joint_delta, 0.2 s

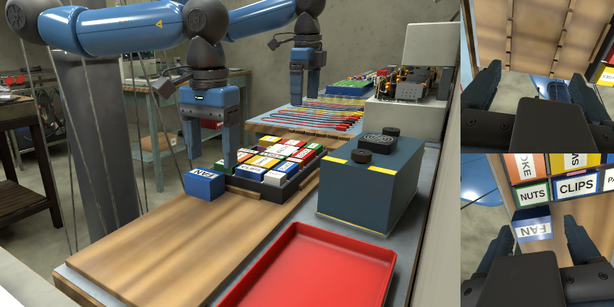R joints -16 -7 100 0 -93 -71, 380 -129 84, 0 0 -100, 100 -5 0, 70. L joints 4 -3 105 0 -102 -7, 416 241 131, 0 0 -100, -5 -100 0, 94. Torso joints 845. Base. Camera 699 -567 281, -51 79 -34, 85 53 -3

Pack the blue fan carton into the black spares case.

R519481516500503486500 L500501498500500499500 B500500500
